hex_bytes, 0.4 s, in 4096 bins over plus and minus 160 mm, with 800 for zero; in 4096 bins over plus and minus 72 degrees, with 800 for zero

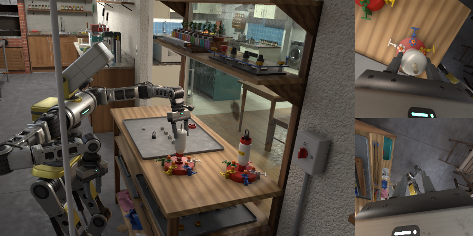R -289 695 1008, 0 100 0, -63 0 -78, 37. L 51 605 1399, 17 95 -25, -82 0 -57, 57. Base. Camera 796, 2 35 94, 100 -5 0

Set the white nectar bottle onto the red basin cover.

800800800800800800AA57D68078708008008008A2800800800
